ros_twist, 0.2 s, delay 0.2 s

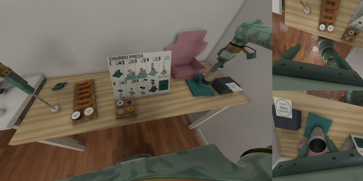R 509 -602 1004, 0 0 -100, -39 92 0, 51. L 362 329 1158, 0 0 -100, 7 -100 0, 110. Base. Camera 140 -13 1367, 61 -11 -78, -18 -98 0

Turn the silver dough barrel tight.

right_twist: {linear: {x: 0.004, y: 0.001, z: 0.003}, angular: {x: 0.00, y: 0.00, z: 0.00}}
right_gripper: {position: 0.068}
left_twist: {linear: {x: 0.000, y: 0.000, z: 0.000}, angular: {x: 0.00, y: 0.00, z: 0.00}}
left_gripper: {position: 0.110}
cmd_vel: {linear: {x: 0.000, y: 0.000}, angular: {z: 0.00}}
